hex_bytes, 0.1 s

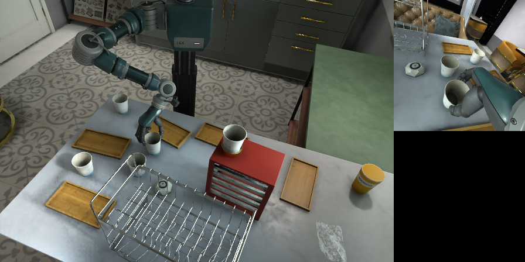R -148 858 762, 13 96 -26, -83 -4 -55, 66, tips 15 8 124, 24 90 125, 6 88 125, -9 41 62, -21 39 56. Base. Camera 947, 3 73 69, 100 -5 0

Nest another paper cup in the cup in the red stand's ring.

8208007918008008007A28008008008008008008008008007F47FF7ED7F97F37F6800800800
